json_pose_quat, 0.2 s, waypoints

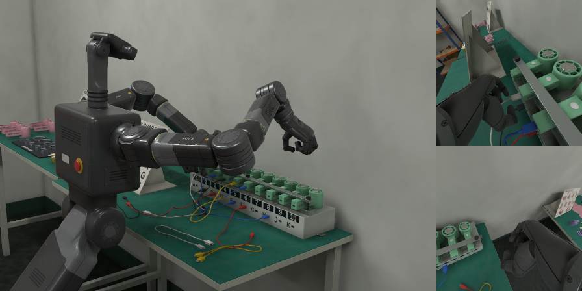R 472 -426 323, 14 26 -96, 65 -76 -11, 11, tips 18 28 107, 18 65 108, 7 44 74, -10 40 66, -21 40 60. L 522 155 98, 35 0 -94, 0 -100 0, 12, tips 17 -28 106, 17 -65 108, 7 -44 67, -10 -41 59, -22 -41 53. Base. Camera -779 -1593 776, 60 76 -25, 78 -62 1
{"right": {"position": [0.472, -0.426, 0.323], "rotation": [0.097, -0.930, -0.336, -0.113], "gripper": 0.011, "thumb": [0.018, 0.028, 0.107], "index": [0.018, 0.065, 0.108], "middle": [0.007, 0.044, 0.074], "ring": [-0.010, 0.040, 0.066], "little": [-0.021, 0.040, 0.060]}, "left": {"position": [0.522, 0.155, 0.098], "rotation": [0.000, 0.984, -0.001, 0.177], "gripper": 0.012, "thumb": [0.017, -0.028, 0.106], "index": [0.017, -0.065, 0.108], "middle": [0.007, -0.044, 0.067], "ring": [-0.010, -0.041, 0.059], "little": [-0.022, -0.041, 0.053]}, "base": [0.000, 0.000, 0.000]}

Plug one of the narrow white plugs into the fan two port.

{"right": {"position": [0.472, -0.427, 0.323], "little": [-0.021, 0.040, 0.059]}, "left": {"position": [0.519, 0.155, 0.098], "rotation": [0.001, 0.985, 0.001, 0.171], "index": [0.017, -0.066, 0.108], "middle": [0.007, -0.044, 0.073], "ring": [-0.010, -0.041, 0.063], "little": [-0.022, -0.040, 0.056]}}
